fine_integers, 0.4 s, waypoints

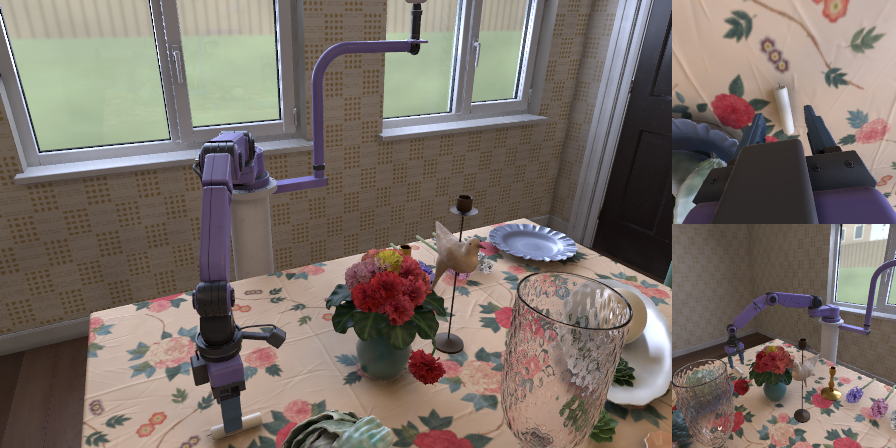R 623 -203 53, 0 0 -100, -100 1 0, 55. Camera 1213 -272 643, -83 37 -41, 41 91 0
62258,-20287,5338,-22077,22329,-31,5548

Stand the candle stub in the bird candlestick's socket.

62186,-20363,1502,-22071,22330,-29,4048
